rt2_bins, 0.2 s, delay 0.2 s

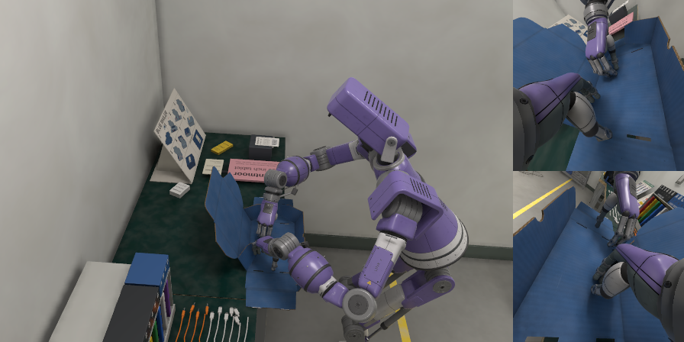R 468 -41 798, 1 -1 -100, 24 97 0, 10, tips 15 34 124, 21 59 125, 4 60 125, -12 60 122. L 467 109 818, 6 -10 -99, -54 83 -12, 70, tips 15 -4 125, 21 -89 125, 4 -89 125, -12 -89 122. Base. Camera 479 1323 2065, 3 -82 -58, -100 -6 4

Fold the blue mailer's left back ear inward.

0 128 128 128 128 128 128 225 128 128 128 129 129 128 128 128 128 128 128 128 130 126 127 128 127 130 69 128 128 128 128 128 128 128 128 128 128 128 128 128 128 128
